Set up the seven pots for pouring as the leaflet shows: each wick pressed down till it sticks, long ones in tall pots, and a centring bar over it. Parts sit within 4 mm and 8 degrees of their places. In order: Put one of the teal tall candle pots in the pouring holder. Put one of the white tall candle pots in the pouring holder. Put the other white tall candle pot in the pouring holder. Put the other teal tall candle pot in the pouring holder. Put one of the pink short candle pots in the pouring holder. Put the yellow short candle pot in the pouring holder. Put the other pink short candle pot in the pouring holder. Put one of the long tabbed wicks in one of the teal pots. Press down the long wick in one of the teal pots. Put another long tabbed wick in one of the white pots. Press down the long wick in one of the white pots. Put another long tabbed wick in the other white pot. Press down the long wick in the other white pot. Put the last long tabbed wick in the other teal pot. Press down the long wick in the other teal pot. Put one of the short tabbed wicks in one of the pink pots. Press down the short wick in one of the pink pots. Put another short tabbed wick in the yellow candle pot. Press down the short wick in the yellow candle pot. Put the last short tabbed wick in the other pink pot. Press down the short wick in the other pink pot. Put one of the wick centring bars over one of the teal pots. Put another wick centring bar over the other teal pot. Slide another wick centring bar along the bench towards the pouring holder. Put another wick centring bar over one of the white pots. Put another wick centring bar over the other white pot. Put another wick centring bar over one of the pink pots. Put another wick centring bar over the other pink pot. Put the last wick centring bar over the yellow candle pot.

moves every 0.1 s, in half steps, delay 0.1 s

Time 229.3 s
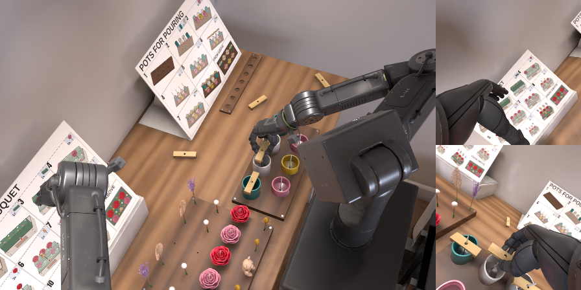C554 R522770440492598482408500539014t513526604i520553605m505553605r492535548l482534544e618702442 L426696357500600500583500444081t513510603i518411604m503410605r489410602l476412586e466652271

R501500498502500501500t501509498
R504502497503504504500r500501499
R504504496502504505500t501508498
R504508496t500507498i500496499m500496498
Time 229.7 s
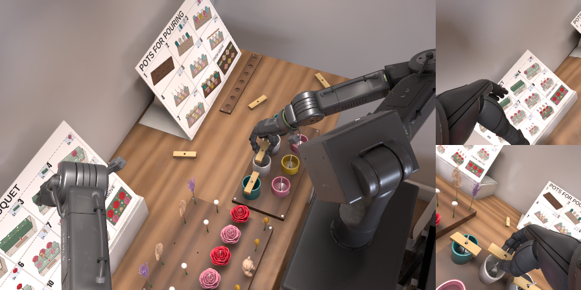C554 R522770440491598483408499540014t513526605i520552605m505553605r492536547l482535543e618702442 L426696357500600500583500444081t513510603i518411604m503410605r489410602l476412586e466652271

R502516496t500506498i500497499m500497499
R501524498i500498499r500499501l501499501
R501532498m500498499
R501536498t501507498i499497499m500497498r500499502
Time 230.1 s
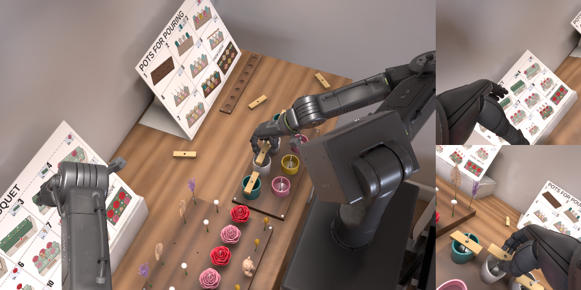C554 R522773440490598483409497541015t513525604i520553605m505553605r492536548l482535544e617703442 L426695357500600500583500444081t513510603i518411604m503410605r489410602l476412586e466652271

R501534498t501510498i499495499m499495498r500500501
R501530498t501512496i499494498m499493497r500501499
R501520498t501514496i499493498l500501499
Rt501513496
